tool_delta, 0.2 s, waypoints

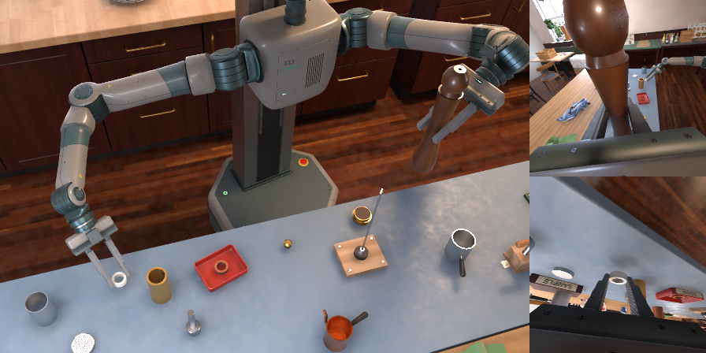R -367 1382 718, 48 69 -54, 75 0 66, 39. L 410 918 865, -72 46 -52, -58 0 81, 39. Base. Camera 1426, 2 79 62, 100 -3 0

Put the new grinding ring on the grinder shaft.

R442509463499500500490 L500500499500500500489 B500500500
